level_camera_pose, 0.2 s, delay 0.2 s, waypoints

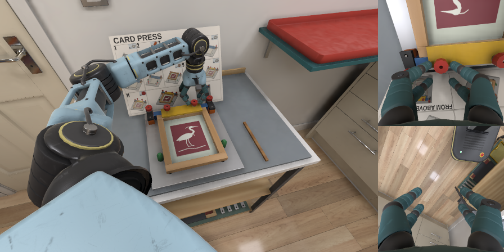R 429 381 -117, -1 100 0, -78 0 63, 70, tips 19 -43 131, 19 43 131, -19 43 131, -19 -43 131. L 18 451 522, 0 100 0, -99 0 -14, 32, tips 19 24 131, 19 -24 131, -19 -24 131, -19 24 131. Base. Head 46 50. Camera 534, 0 77 64, 100 0 0
R607595221499600500422500563070t500500500i500500500m500500500r500500500 L504613380500600500401500486032t500500500i500500500m500500500r500500500 B500500500 E500500

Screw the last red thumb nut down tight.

L504613380500600500403500478032m500501499
